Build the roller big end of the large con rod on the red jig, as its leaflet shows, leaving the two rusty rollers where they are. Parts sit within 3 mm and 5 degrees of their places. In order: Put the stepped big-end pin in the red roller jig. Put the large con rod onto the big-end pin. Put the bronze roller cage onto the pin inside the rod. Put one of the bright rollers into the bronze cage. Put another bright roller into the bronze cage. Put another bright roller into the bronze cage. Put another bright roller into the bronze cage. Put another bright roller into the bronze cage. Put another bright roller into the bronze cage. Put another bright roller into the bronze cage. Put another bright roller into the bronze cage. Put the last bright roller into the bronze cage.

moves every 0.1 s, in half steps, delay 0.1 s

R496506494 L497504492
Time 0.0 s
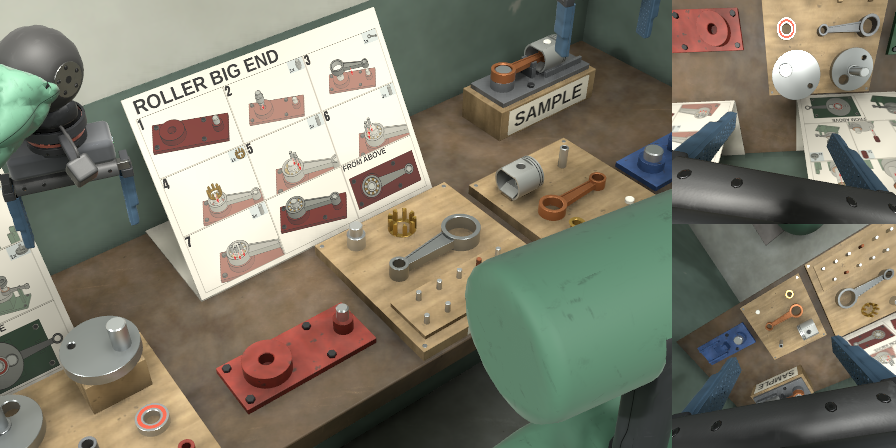C540 R578646510500600502405501468110e706617453 L415665446496600500406496466110e377628327

L508494502500500500500
R503502504500502500500
R496506504500506500500 L510496503
R484508505501508498500e370454580
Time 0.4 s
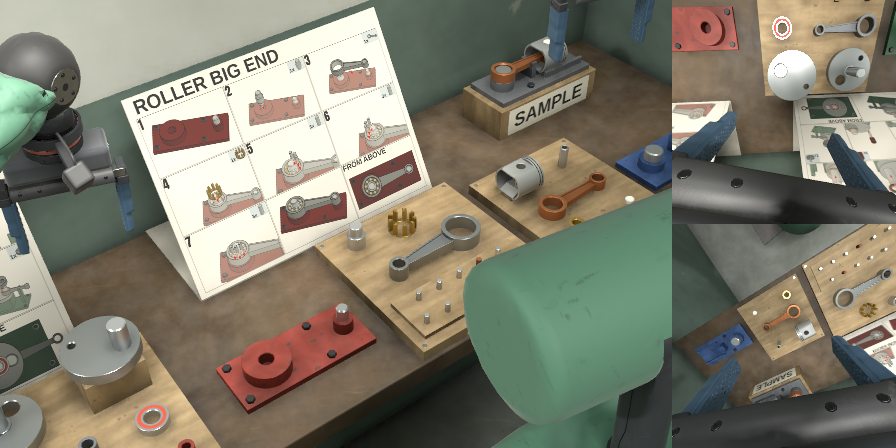C540 R577647510501600501405501470110e705616454 L415665446495600500406496466110e378628327

R472512506502512496500e360458588
R461518507502516496500e351460593
R452524507502518496500e345466595
R443530507504520497500e337474597
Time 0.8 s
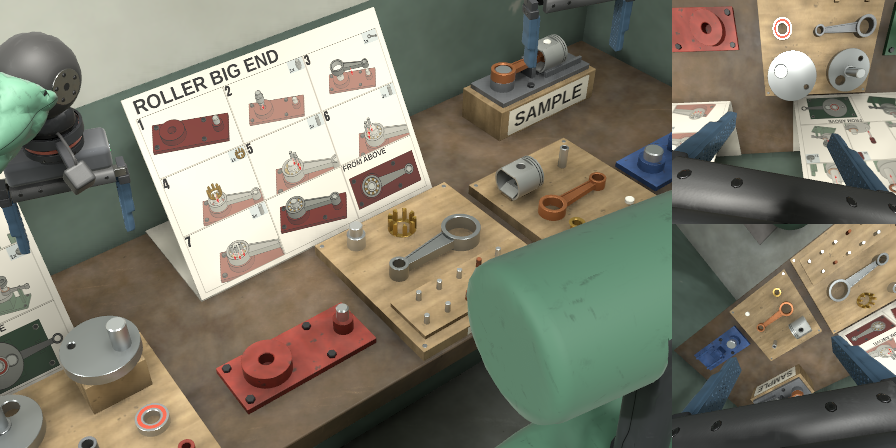C540 R569650511503600503402504479110e699616459 L415665446495600500406496466110e377628327

R435534505504524497500e328482602
R430536501503524499500e323492604
R425542498503526499500e317500603
R420546494504528500500e310510602
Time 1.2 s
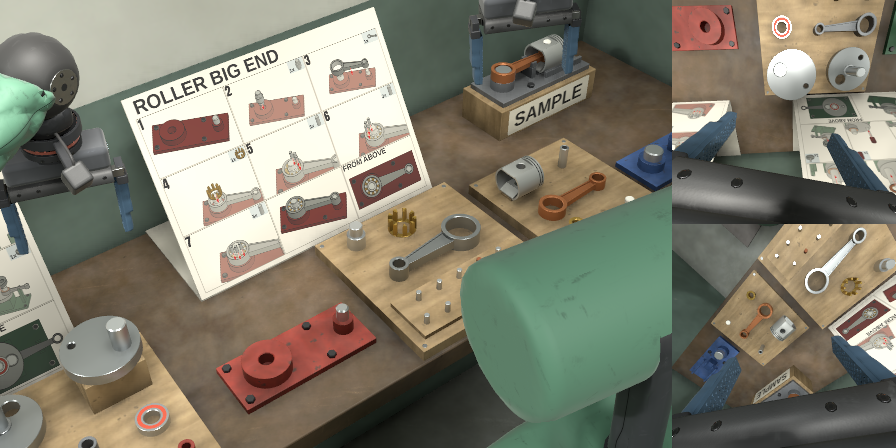C540 R552658512507600504400507497110e687617469 L414666446495600500406496466110e378628327

R418548490504526502500e305522599
R413552486503528504500e300534596
R415552482500528504500e300542590
R414552479500526504500e300548583
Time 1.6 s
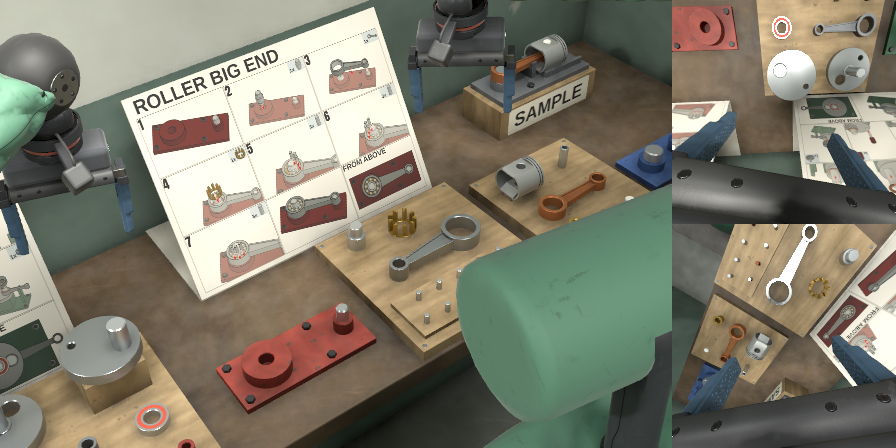C540 R530671509507600505403506522110e665626484 L415666446495600500406496466110e378628327

R418550477500526504500e304554574
R420550471499526506500e308562567
R428544470499524506500e312562558
R436540472497522505500e321562549
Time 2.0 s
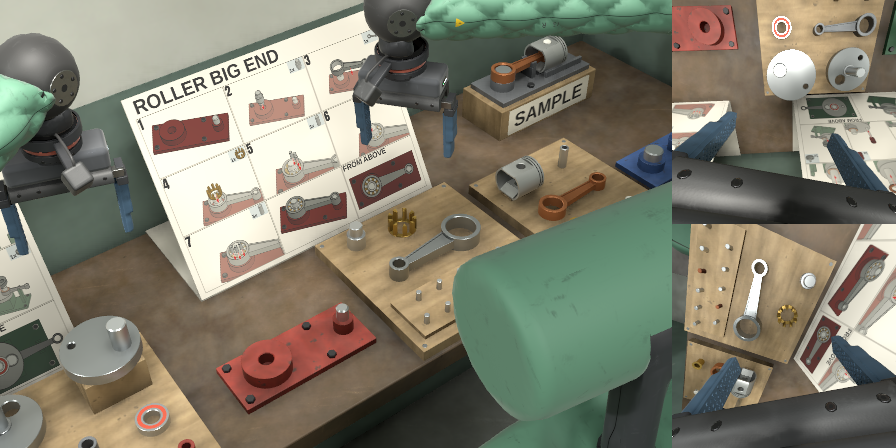C540 R511682503504600503409503540110e649636493 L414666446495600500406496466110e378628327

R444536474497518505500e329562542
R453532474497516505500e337560535
R462526474497514505500e345552528
R471520477498510504500e352546522
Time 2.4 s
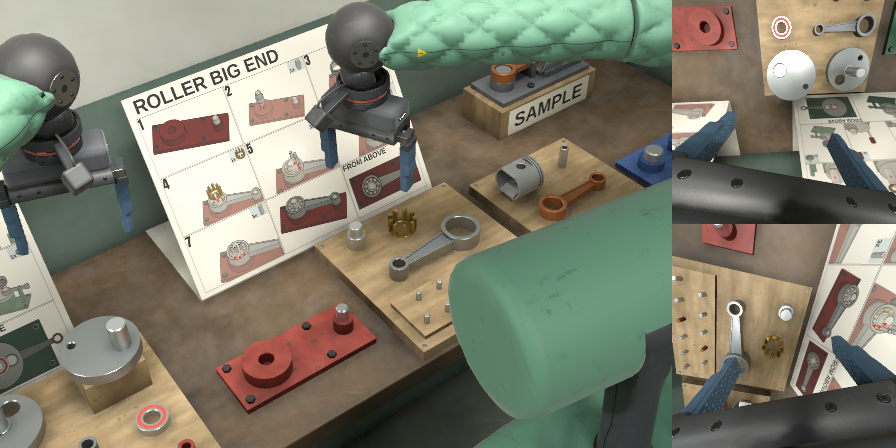C540 R499689498501600501415501553110e638645498 L414666446495600500406496466110e378627327

R481514479498504504500e363538519
R492508485499500502500e374532515
R499506488e377524512
Re383518511
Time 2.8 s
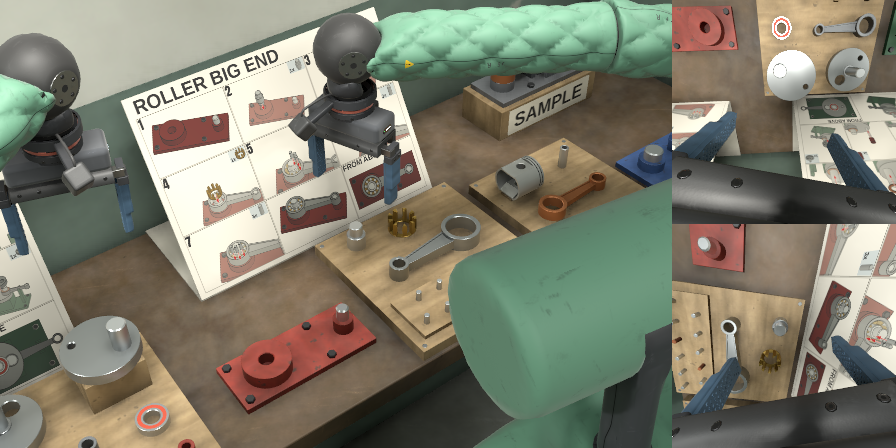C540 R496691497500600500417500556110e635648499 L415666446495600500406495466110e378627327

hold
hold
R503516486500498500460
R504530484497498501460
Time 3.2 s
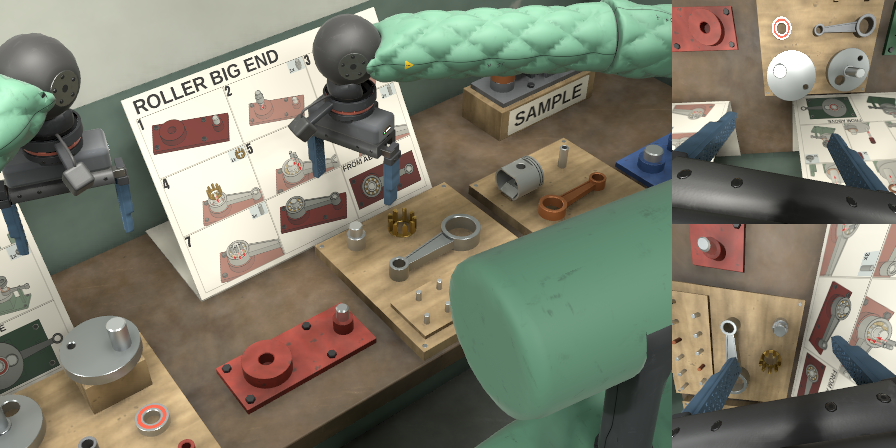C540 R496692496500600500417500556110e635648499 L415665445495600500406496466110e378627327

R503536486497496501460
R503538486500496500460
R504550484500496500470
R503564486
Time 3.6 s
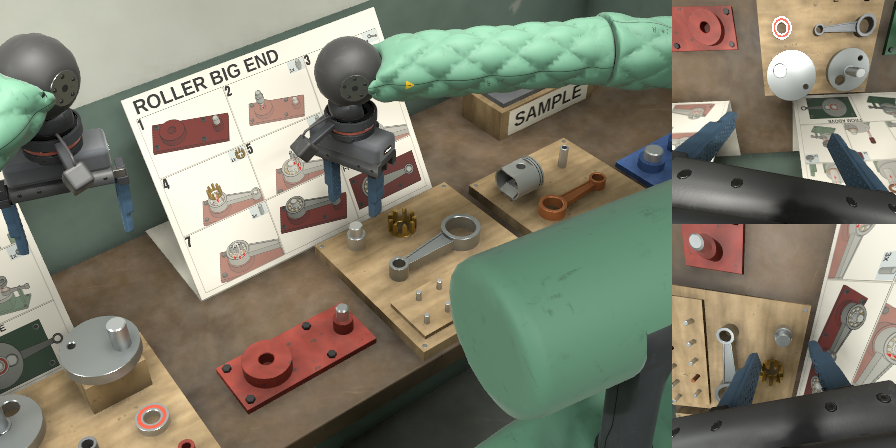C540 R496701494500600499417500555044e635654500 L415666446495600500406496466110e378627327

R503562490
R504558493
R503542495
R503526495500498500460
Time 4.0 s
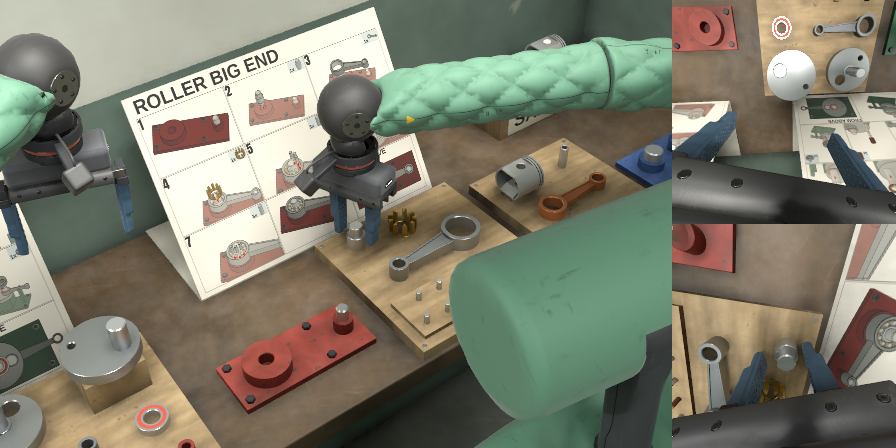C540 R496713494500600499417500555044e635660501 L415666446495600500406496466110e378627327

R503510495500498500460
R504506493500498500472
hold
R504504493
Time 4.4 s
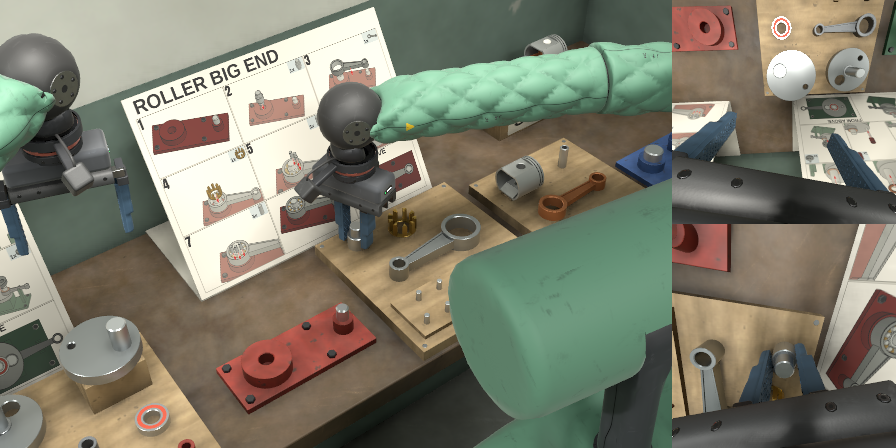C540 R496713494500600500416500555027e635660501 L415666445495600500406496466110e378627327

R504498493
R504488493
R504472493e392498506
R503460490500502500500
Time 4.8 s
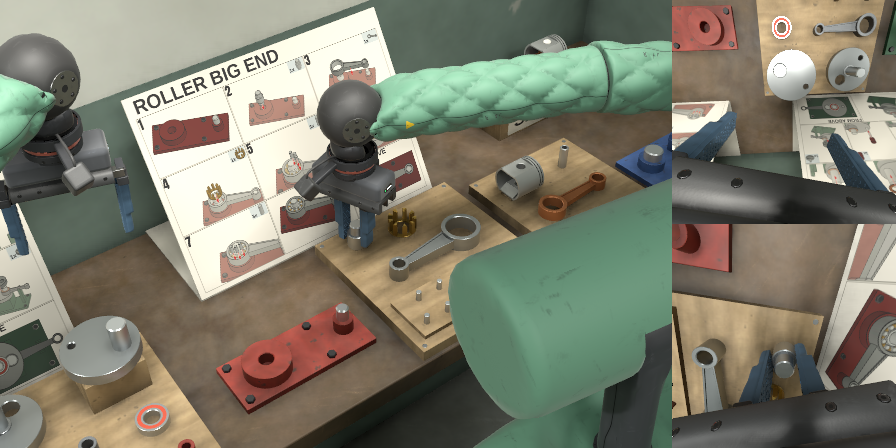C540 R496712494500600500416500555027e635660501 L414666446495600500406496466110e378627327

R498452481500510500500
R489452463500522500500
R474466436500538500500
R462482411500550500500
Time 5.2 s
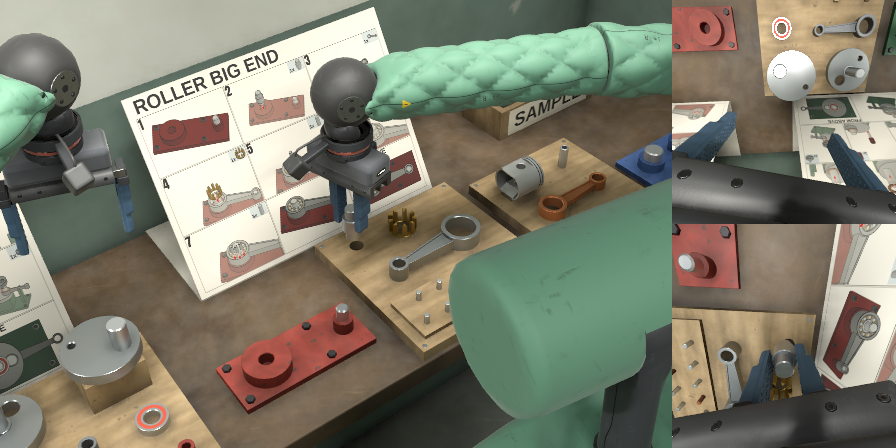C540 R493701487500600500429500570027e631652500 L415665445495600500406495466110e378627326

R455492402500560500500
R454496401498566499500e331492494
R455498402498570499500e335490489
R459496403500568500500
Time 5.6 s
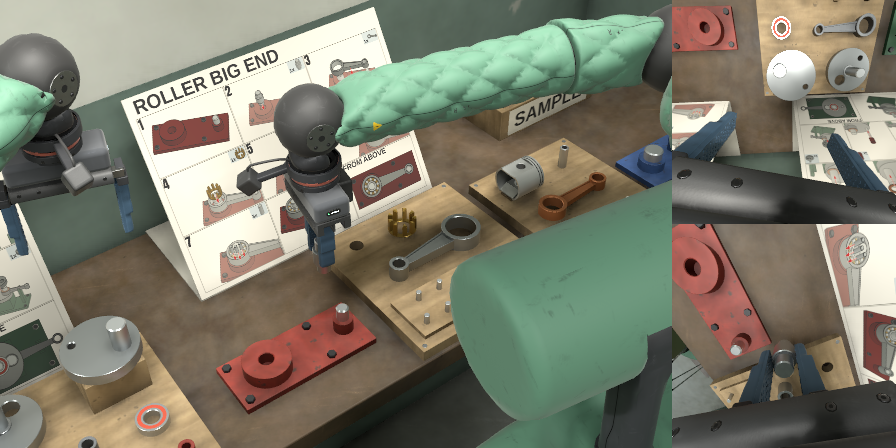C540 R483700470500600500465500594027e619647500 L414666446495600500406496466110e378627327

R460494402500568500500
R462494401500568500500
R467496405500568500500
R471502411500566500500
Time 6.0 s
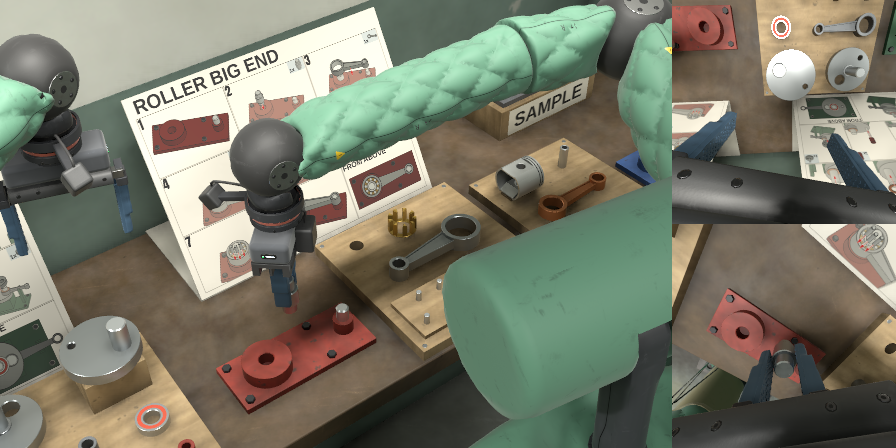C540 R471699449500600500526500597027e599636495 L414666446495600500406495466110e378627327

R479514425500558500500
R488522443500546500500
R500524464500532500500
R505518480500518500500
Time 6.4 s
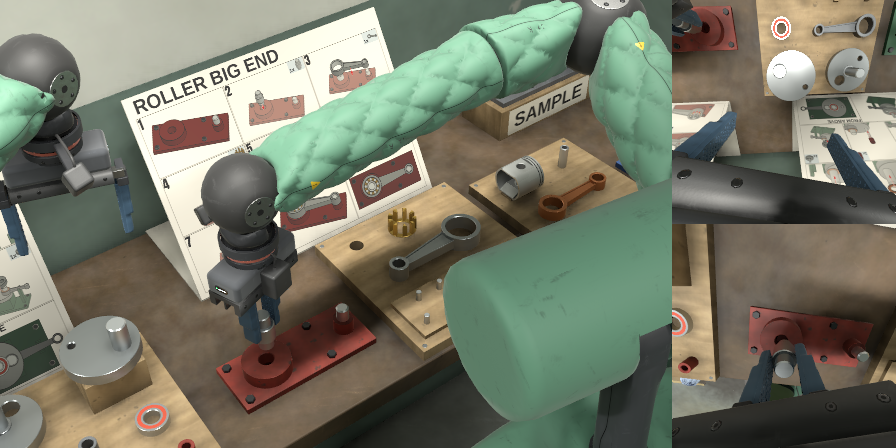C540 R466702439500600500560500580027e591633493 L414666445495600500406495466110e378627327

R510512485
R512506486500500500500
hold
hold
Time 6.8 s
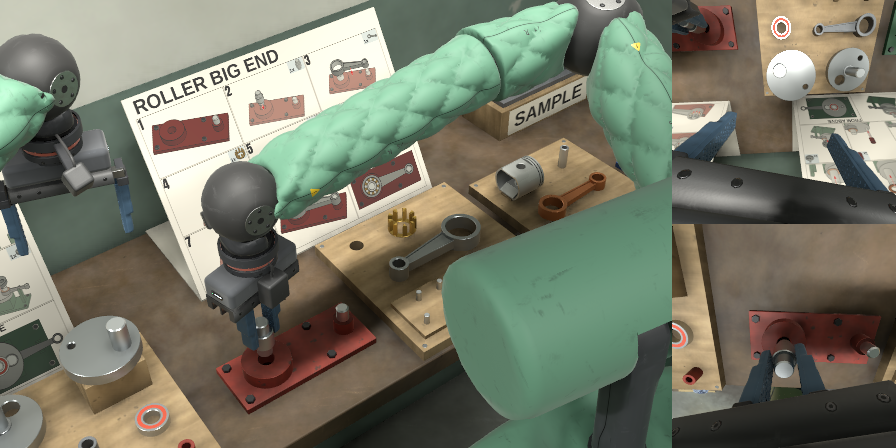C540 R466704439499600500564501577027e591633493 L414666445495600500406495466110e378627327

R512512481
R512522481499496497500 L511494505
R511524483
R509518487
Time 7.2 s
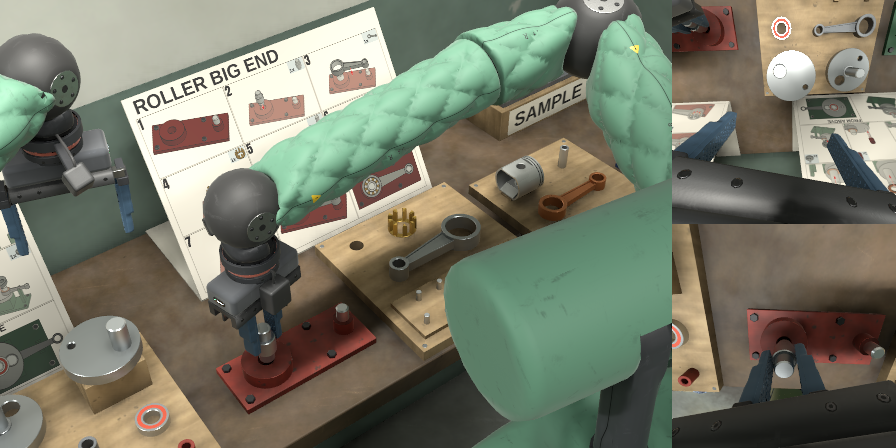C540 R466706438500600499564500577027e590634493 L415666445495600500406495466110e378627327

R509518487
R509526487
R509532487
R508530488
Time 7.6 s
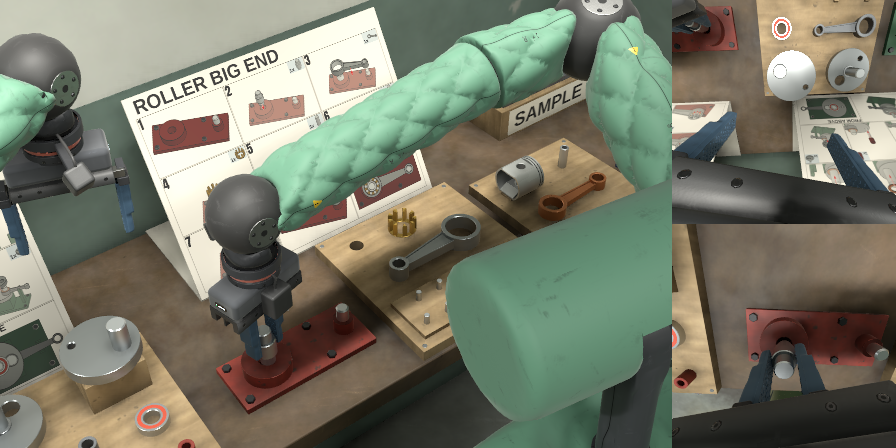C540 R467708438500600500564500577026e589635493 L415665445495600500406495466110e378627327

R505526489
hold
hold
hold
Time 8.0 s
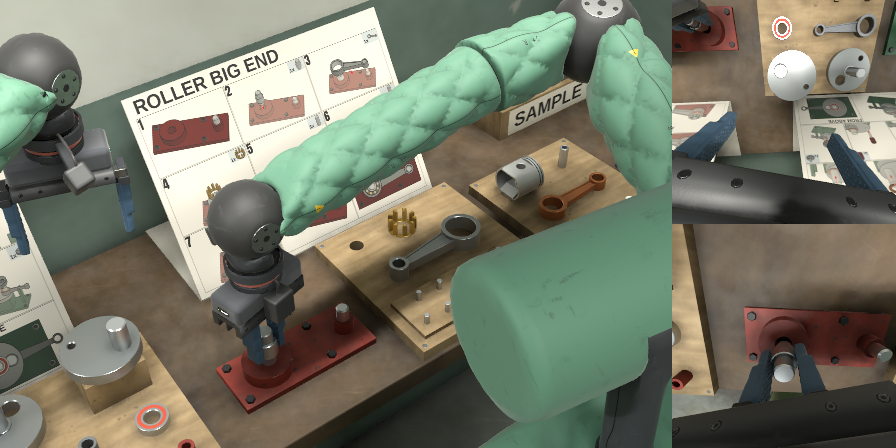C540 R467709438500600500563500577027e589636493 L415666446495600500406496466110e378627327

R504518493
R502516492
R503512490
R503510490
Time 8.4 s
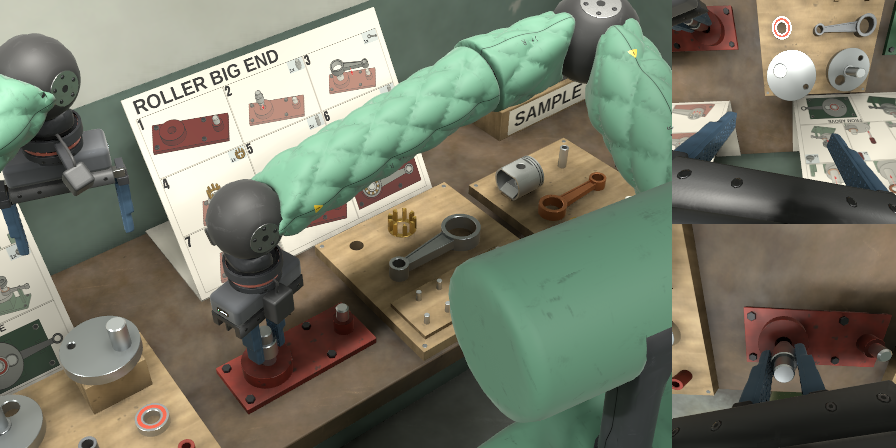C540 R467709438500600500563500577027e589636493 L415666446495600500406496466110e378627327

R503508490
R503506490
R503502490
R504500491
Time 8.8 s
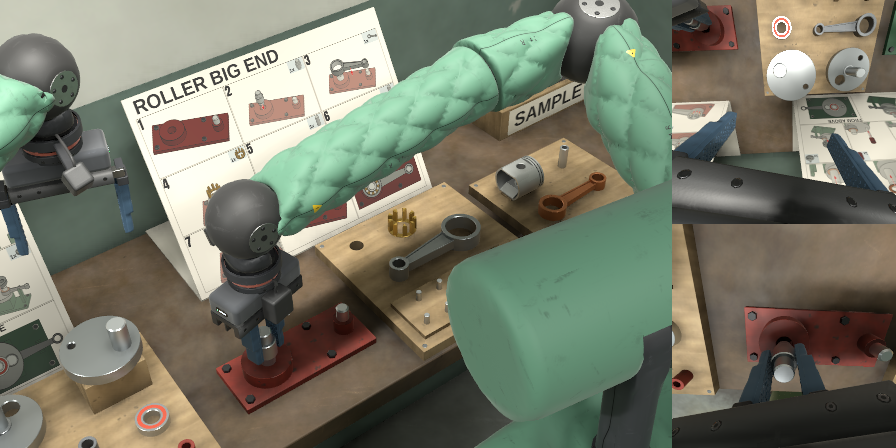C540 R467709437501600500563500577027e589636493 L414666446495600500406496466110e378627327

R506496492
R509492491
R511492487
R510494485
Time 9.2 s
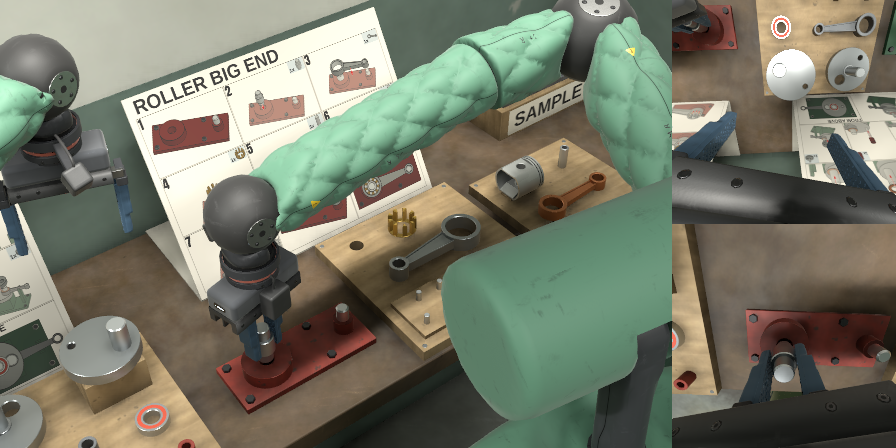C540 R466707438500600499564500577027e590635493 L414666446495600500406495466110e378627327

hold
hold
hold
R510504485501496498500
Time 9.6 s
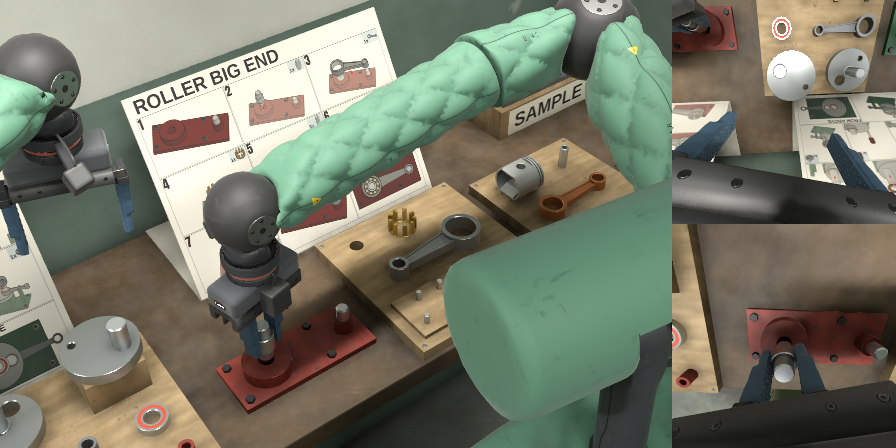C540 R467707438500600499564500577027e590635493 L415665445495600500406495466110e378627327

hold
hold
hold
hold
R510500485500496500500
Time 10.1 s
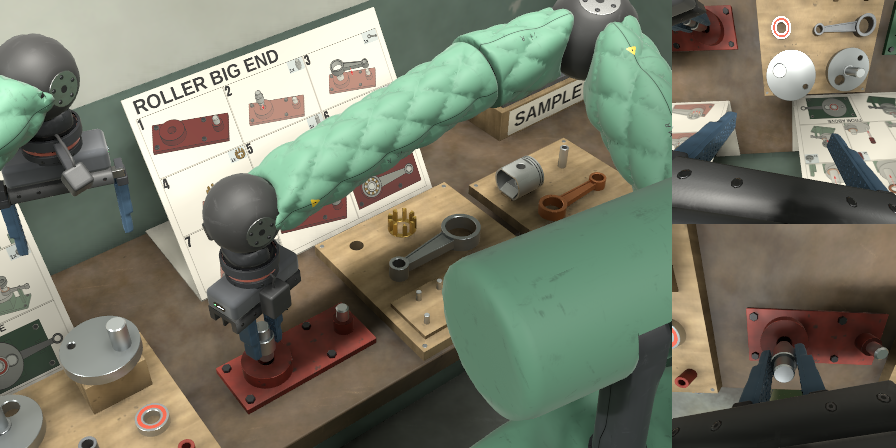C540 R467707438500600500564500577027e589635493 L414666446495600500406496466110e378627327

hold
R512504486
R510508489
R507510490
